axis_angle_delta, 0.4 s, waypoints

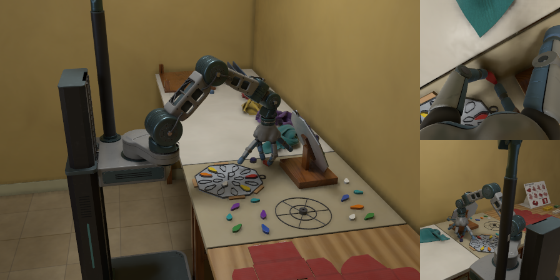R 569 -35 24, 0 0 -100, 28 -96 0, 28, tips 0 -20 158, 124 0 138, 0 27 157, -124 0 138. Base. Camera 22 -1645 884, 17 89 -42, 98 -19 0

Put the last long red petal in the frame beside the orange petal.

position: -0.1 -0.1 0.4; rotation: -0.34 0.26 0.90 0.2; gripper: 1.3; thumb: 0.0 0.7 -0.3; index: -0.8 0.0 0.7; middle: 0.0 -1.1 -0.4; ring: 0.8 0.0 0.6
base: 0.0 0.0 0.0
